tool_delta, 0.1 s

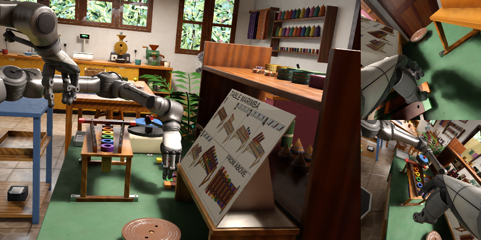R -316 186 984, -1 100 0, 37 1 93, 50, tips 13 18 134, 25 84 135, 7 84 135, -11 44 71. L -9 457 1234, -1 100 0, -19 0 98, 43, tips 14 -21 134, 25 -80 135, 7 -80 135, -11 -43 71. Base. Camera 521, 2 21 98, 100 -9 0

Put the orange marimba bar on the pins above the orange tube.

R500500500500500500499t499499500i500500500m500500500r500500500 L499500515500499500499t500500500m500501500r500500500 B500500500
